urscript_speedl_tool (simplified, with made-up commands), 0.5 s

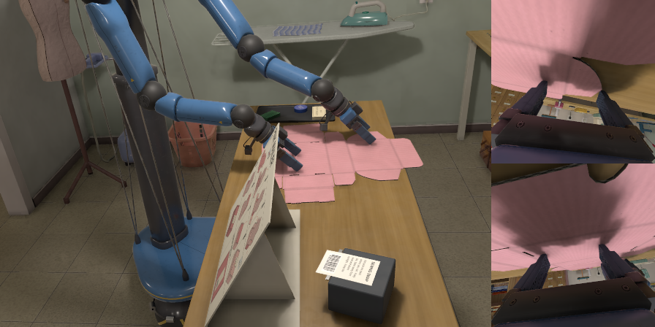R 94 728 1349, 71 71 -4, 5 0 100, 94. L 351 729 1489, 67 74 -6, 4 3 100, 94. Base. Camera 749, -5 48 88, 100 10 0

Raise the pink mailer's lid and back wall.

right: speedl(in_tool([0.000, 0.000, 0.000, 0.00, 0.00, 0.00]), a=5)
right: rq_move(0)
left: speedl(in_tool([-0.010, -0.009, -0.011, 0.03, 0.00, -0.03]), a=5)
left: rq_move(0)
set_base([0.001, 0.000, -0.001])
